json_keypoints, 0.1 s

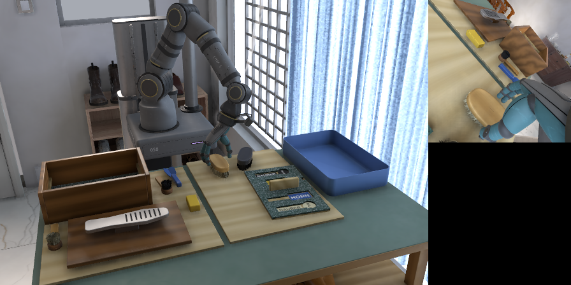R 363 131 53, -1 15 -99, 2 -99 -15, 59, tips 13 3 105, 18 76 106, 4 75 105. Base. Camera 1516 -239 659, -87 27 -41, 31 95 -3
{"arm": {"points": [364.2, 112.2, 171.7, 362.5, 169.7, 59.2, 364.4, 91.3, 47.1], "thumb": [12.6, 3.4, 104.7], "index": [17.7, 75.5, 105.5], "middle": [3.8, 75.2, 105.4]}, "base": [0.0, 0.0, 0.000]}

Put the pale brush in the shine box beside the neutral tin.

{"arm": {"points": [364.1, 111.9, 157.4, 362.4, 166.0, 44.3, 364.2, 94.8, 33.2], "thumb": [12.6, 7.1, 104.7], "index": [17.7, 72.1, 105.5], "middle": [3.8, 71.0, 105.4]}, "base": [0.1, 0.1, 0.000]}
